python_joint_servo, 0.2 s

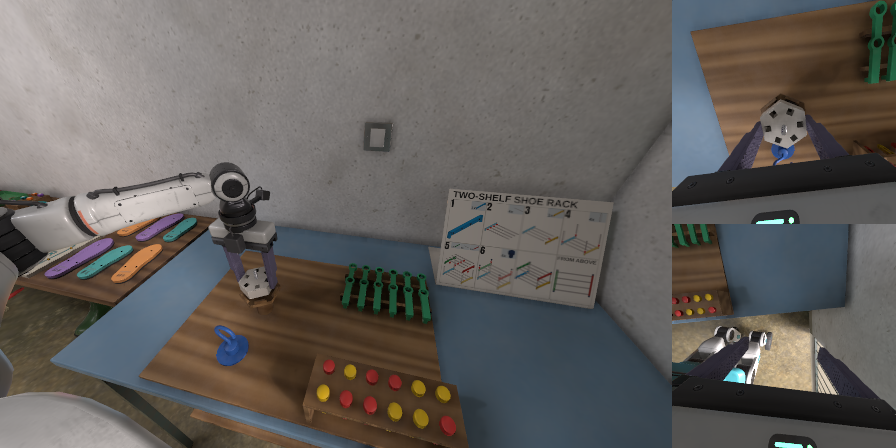R joints 125 73 -88 122 -61 113 -125, 310 -320 320, 0 0 -100, 0 -100 0, 128. L joints 80 75 -78 108 88 -93 47, 412 390 130, 0 0 -100, 25 -97 0, 75. Torso joints 363. Base. Camera 150 40 552, 75 37 -55, 44 -90 0
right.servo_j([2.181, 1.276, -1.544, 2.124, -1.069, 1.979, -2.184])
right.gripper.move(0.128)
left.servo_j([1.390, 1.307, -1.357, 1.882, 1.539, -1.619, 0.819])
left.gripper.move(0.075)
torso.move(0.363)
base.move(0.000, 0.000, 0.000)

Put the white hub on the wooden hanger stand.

left.servo_j([1.370, 1.307, -1.365, 1.882, 1.526, -1.595, 0.817])
left.gripper.move(0.065)
